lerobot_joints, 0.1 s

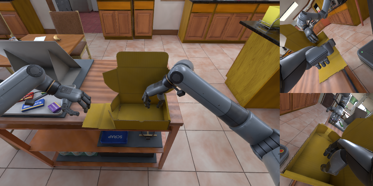R joints 39 43 -35 110 78 -80 -23, 523 -65 921, -7 -4 -100, 18 98 -5, 29, tips 16 24 124, 26 70 125, 6 70 124, -15 70 121. L joints 21 69 -17 103 114 -78 -67, 503 277 915, 1 -15 -99, 0 99 -15, 0, tips 81 -76 64, 25 -65 125, 6 -65 125, -14 -66 121. Torso joints 639. Base. Head 0 45. Camera 132 1 1397, 71 0 -71, 0 -100 0
{"right_j1.pos": 39.0, "right_j2.pos": 42.7, "right_j3.pos": -34.7, "right_j4.pos": 110.0, "right_j5.pos": 77.9, "right_j6.pos": -79.6, "right_j7.pos": -22.9, "right_grip.pos": 30, "right_thumb_x.pos": 16.3, "right_thumb_y.pos": 24.1, "right_thumb_z.pos": 123.5, "right_index_x.pos": 25.6, "right_index_y.pos": 70.0, "right_index_z.pos": 124.8, "right_middle_x.pos": 5.6, "right_middle_y.pos": 69.7, "right_middle_z.pos": 124.0, "right_ring_x.pos": -14.6, "right_ring_y.pos": 69.9, "right_ring_z.pos": 120.9, "left_j1.pos": 21.4, "left_j2.pos": 68.9, "left_j3.pos": -17.2, "left_j4.pos": 102.6, "left_j5.pos": 113.7, "left_j6.pos": -78.3, "left_j7.pos": -67.2, "left_grip.pos": 0, "left_thumb_x.pos": 81.1, "left_thumb_y.pos": -76.2, "left_thumb_z.pos": 63.6, "left_index_x.pos": 25.2, "left_index_y.pos": -65.1, "left_index_z.pos": 124.6, "left_middle_x.pos": 5.6, "left_middle_y.pos": -65.1, "left_middle_z.pos": 124.9, "left_ring_x.pos": -14.3, "left_ring_y.pos": -66.2, "left_ring_z.pos": 121.0, "t1.pos": 639.2, "forward.pos": 0.0, "left.pos": 0.0, "turn_left.pos": 0.0, "pan.pos": 0.0, "tilt.pos": 45.0}

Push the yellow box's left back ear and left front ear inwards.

{"right_j1.pos": 37.5, "right_j2.pos": 40.6, "right_j3.pos": -38.0, "right_j4.pos": 107.4, "right_j5.pos": 74.4, "right_j6.pos": -76.3, "right_j7.pos": -24.4, "right_grip.pos": 30, "right_thumb_x.pos": 16.4, "right_thumb_y.pos": 24.1, "right_thumb_z.pos": 123.5, "right_index_x.pos": 25.7, "right_index_y.pos": 69.2, "right_index_z.pos": 125.0, "right_middle_x.pos": 5.6, "right_middle_y.pos": 69.9, "right_middle_z.pos": 124.1, "right_ring_x.pos": -14.5, "right_ring_y.pos": 69.9, "right_ring_z.pos": 120.8, "left_j1.pos": 21.4, "left_j2.pos": 68.9, "left_j3.pos": -17.2, "left_j4.pos": 102.6, "left_j5.pos": 113.7, "left_j6.pos": -78.3, "left_j7.pos": -67.3, "left_grip.pos": 0, "left_thumb_x.pos": 80.9, "left_thumb_y.pos": -76.7, "left_thumb_z.pos": 62.8, "left_index_x.pos": 25.3, "left_index_y.pos": -65.1, "left_index_z.pos": 124.7, "left_middle_x.pos": 5.6, "left_middle_y.pos": -65.1, "left_middle_z.pos": 125.0, "left_ring_x.pos": -14.3, "left_ring_y.pos": -65.4, "left_ring_z.pos": 120.5, "t1.pos": 639.3, "forward.pos": -0.2, "left.pos": 0.0, "turn_left.pos": 0.0, "pan.pos": 0.0, "tilt.pos": 45.0}
